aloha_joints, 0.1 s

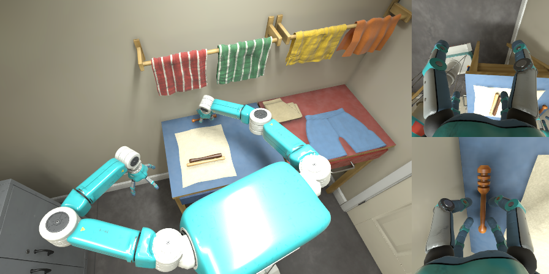R joints 81 18 -73 39 -115 66 99, 687 -142 839, 39 -8 -92, -48 83 -28, 44, tips 0 -29 123, 28 0 123, 0 28 123, -28 0 123. L joints 86 77 -82 118 -82 79 93, 405 300 939, -1 0 -100, 82 57 -1, 126, tips 0 73 123, 73 0 123, 0 -73 123, -73 0 123. Torso joints 409. Base. Camera -92 181 1868, 52 -21 -83, -44 -90 -5
[1.500, 1.349, -1.435, 2.061, -1.429, 1.385, 1.615, 1.00, 0.000, 0.073, 0.123, 0.073, 0.000, 0.123, 0.000, -0.073, 0.123, -0.073, 0.000, 0.123, 1.407, 0.314, -1.269, 0.681, -2.012, 1.159, 1.720, 0.35, 0.000, -0.029, 0.123, 0.028, 0.000, 0.123, 0.000, 0.028, 0.123, -0.028, 0.000, 0.123, 0.409, 0.000, 0.000, 0.000]

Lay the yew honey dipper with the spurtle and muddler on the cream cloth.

[1.500, 1.349, -1.435, 2.061, -1.429, 1.384, 1.615, 1.00, 0.000, 0.073, 0.123, 0.073, 0.000, 0.123, 0.000, -0.073, 0.123, -0.073, 0.000, 0.123, 1.401, 0.286, -1.269, 0.620, -2.009, 1.134, 1.691, 0.35, 0.000, -0.029, 0.123, 0.028, 0.000, 0.123, 0.000, 0.028, 0.123, -0.028, 0.000, 0.123, 0.409, 0.000, 0.000, 0.000]
